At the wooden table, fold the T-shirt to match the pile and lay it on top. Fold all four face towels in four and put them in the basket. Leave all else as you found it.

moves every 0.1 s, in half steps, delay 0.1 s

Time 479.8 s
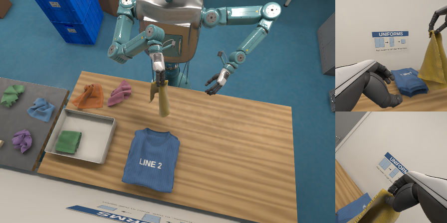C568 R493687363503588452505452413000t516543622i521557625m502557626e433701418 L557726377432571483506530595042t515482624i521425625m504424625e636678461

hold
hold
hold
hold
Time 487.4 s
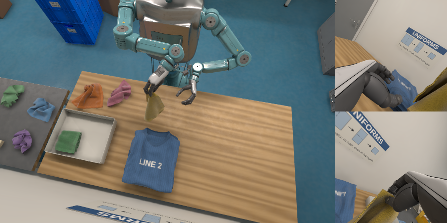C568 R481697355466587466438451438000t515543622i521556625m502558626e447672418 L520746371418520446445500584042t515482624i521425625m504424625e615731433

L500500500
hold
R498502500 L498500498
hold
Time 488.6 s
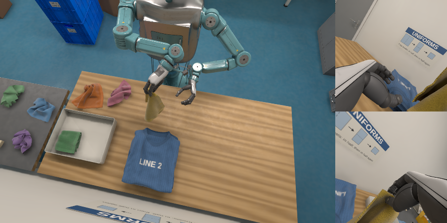C568 R481698355466587465438451438000t515543622i521556625m502558626e447672418 L520746370418520447445500584042t515482624i521425625m504424625e614731432

hold
hold
hold
hold
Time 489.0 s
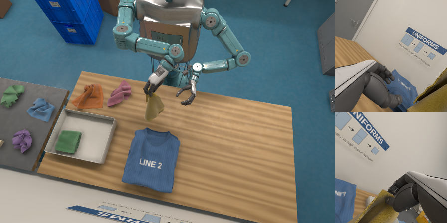C568 R481698355466587465438451438000t515543622i521556625m502558626e447672418 L520746370418520447446500584042t515482624i521425625m504424625e614731432

hold
hold
hold
hold
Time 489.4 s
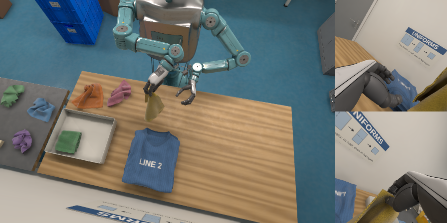C568 R481698355466587465438451438000t515543622i521556625m502558626e447672418 L520746370418520447446500584042t515482624i521425625m504424625e614731433

hold
hold
hold
L489500498500498500500m500501500
L478498494500496500500t500499500i500501500m500502500e475526497
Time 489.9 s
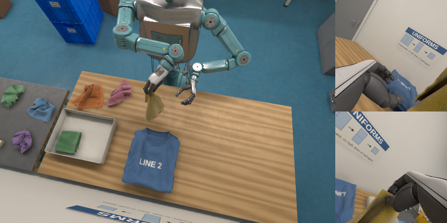C568 R481698355466587465438451438000t515543622i521556625m502558626e447672418 L520746370418520446445500584042t515482624i521425625m504424625e614731433

L465498489500496500500t500495500i500503500m500501500e459542498
L456500486500494500500t500498500i500502500m500502500e449550500
L456500484500494500500t500494500i500503500e441552501
L458500484500494500500t501489498i500507499m500505499e442548503
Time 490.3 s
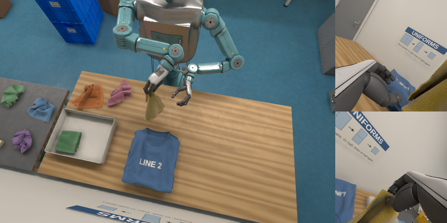C568 R481697355466587465438451438000t515543622i521556625m502558626e447672418 L512746368420520444442500582037t515479624i521427625m504426625e606739432

L462500483500494500500t500499500i500501500m501500500e444542505
L466500482500494500500t500503500m500501500e448536506
L469500480e457524500
L473502479500498500500e466512491
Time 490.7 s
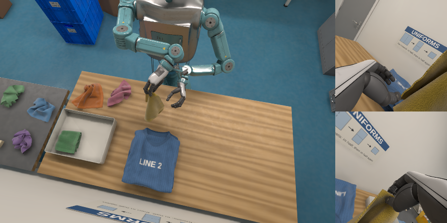C568 R481697355466587465438451438000t515543622i521556625m502558626e447672418 L504746364422520440439500579032t515476624i521429625m504428625e595748433

L473502479
L476504480
L476504480
L480504480
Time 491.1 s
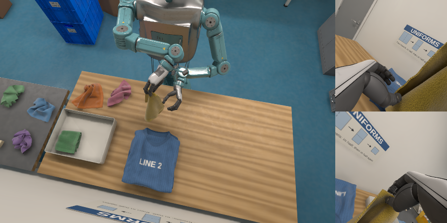C568 R481698355466587465438451438000t515543622i521556625m502558626e447672418 L499747359423520440439500579034t515478624i521428625m504428625e588750431

L484504481
L486504482e481506498
L491502485e483508505
L494502491e487508509
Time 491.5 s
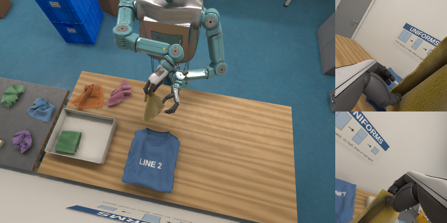C568 R481698355466587465438451438000t515543622i521556625m502558626e447672418 L495747355422520440439500579034t515478624i521428625m504428625e583751429

Le495506505
hold
hold
hold
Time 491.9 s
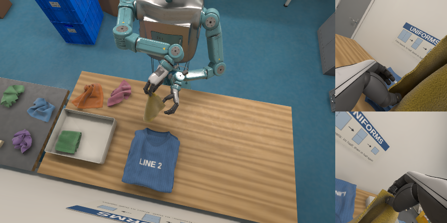C568 R481698355466587465438451438000t515543622i521556625m502558626e447672418 L495748354422520440439500579034t515478624i521428625m504428625e581752430

hold
hold
hold
hold
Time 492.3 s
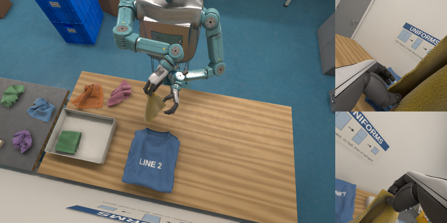C568 R481698355466587465438451438000t515543622i521556625m502558626e447672418 L495748354422520440439500579034t515478624i521428625m504428625e581752430

hold
hold
hold
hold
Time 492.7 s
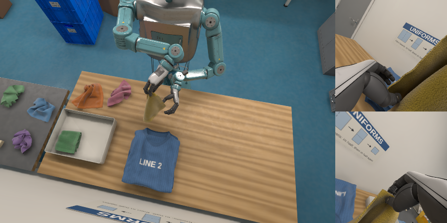C568 R481698355466587465438451438000t515543622i521556625m502558626e447672418 L495748354422520440439500579034t515478624i521428625m504428625e581752430

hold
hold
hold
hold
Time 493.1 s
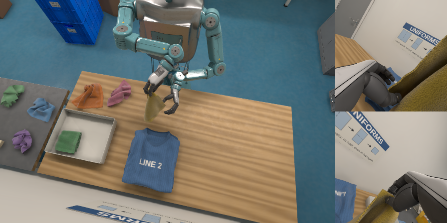C568 R481698355466587465438451438000t515543622i521556625m502558626e447672418 L495748354422520440439500579034t515478624i521428625m504428625e581752430

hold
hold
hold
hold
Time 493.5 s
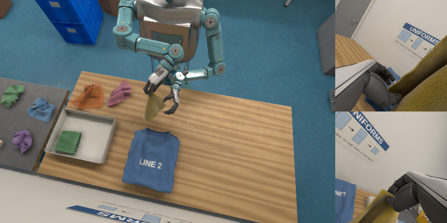C568 R481698355466587465438451438000t515543622i521556625m502558626e447672418 L495748354422520440439500579034t515478624i521428625m504428625e581752430

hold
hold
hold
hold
